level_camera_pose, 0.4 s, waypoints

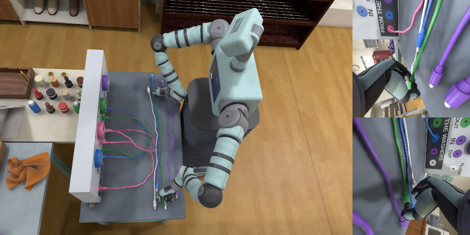R 65 1366 826, -7 75 65, -99 0 -11, 14, tips 14 20 90, 14 58 91, 5 37 63. L 111 1353 164, 6 75 -65, 100 0 9, 6, tips 15 -26 90, 15 -50 91, 6 -38 53. Base. Camera 1382, 11 90 43, 99 -12 0
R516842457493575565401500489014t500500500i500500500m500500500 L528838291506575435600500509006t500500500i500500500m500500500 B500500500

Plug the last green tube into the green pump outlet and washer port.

R520836457498576566400500497042t498481510i498521510 L528838291506575435600500509000t500495498i501505498
